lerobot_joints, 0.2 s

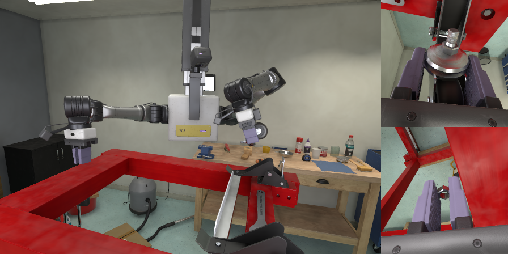R joints 99 49 -88 70 -87 93 -129, 633 -401 1355, 11 5 -99, -49 -87 -10, 14. L joints 127 19 -124 79 109 -89 -63, 606 174 1429, 13 33 -93, -94 35 0, 44. Torso joints 648. Base. Camera 1315 -82 1607, -98 5 -20, 5 100 3
{"right_j1.pos": 99.0, "right_j2.pos": 49.2, "right_j3.pos": -88.4, "right_j4.pos": 70.2, "right_j5.pos": -86.7, "right_j6.pos": 93.2, "right_j7.pos": -129.0, "right_grip.pos": 15, "left_j1.pos": 126.6, "left_j2.pos": 19.0, "left_j3.pos": -123.9, "left_j4.pos": 78.9, "left_j5.pos": 109.3, "left_j6.pos": -89.4, "left_j7.pos": -62.8, "left_grip.pos": 46, "t1.pos": 647.9, "forward.pos": 0.0, "left.pos": 0.0, "turn_left.pos": 0.0}

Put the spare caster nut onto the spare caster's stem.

{"right_j1.pos": 99.7, "right_j2.pos": 50.1, "right_j3.pos": -88.1, "right_j4.pos": 80.7, "right_j5.pos": -84.6, "right_j6.pos": 89.1, "right_j7.pos": -130.7, "right_grip.pos": 0, "left_j1.pos": 126.8, "left_j2.pos": 19.0, "left_j3.pos": -123.9, "left_j4.pos": 78.7, "left_j5.pos": 109.4, "left_j6.pos": -89.6, "left_j7.pos": -63.0, "left_grip.pos": 36, "t1.pos": 646.3, "forward.pos": 0.0, "left.pos": -0.1, "turn_left.pos": 0.0}
